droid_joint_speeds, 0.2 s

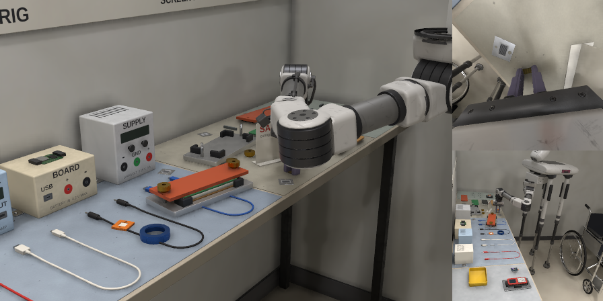R joints -54 82 91 137 -84 -96 43, 556 -86 13, 0 0 -100, 81 -59 0, 18. Torso joints 580. Base. Camera 348 1233 524, 26 -91 -33, -96 -27 -1

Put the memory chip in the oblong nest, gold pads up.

[0.05, 0.11, -0.30, 0.01, -0.29, -0.13, -0.05, 0.85, 0.001, 0.000, 0.000, 0.00]
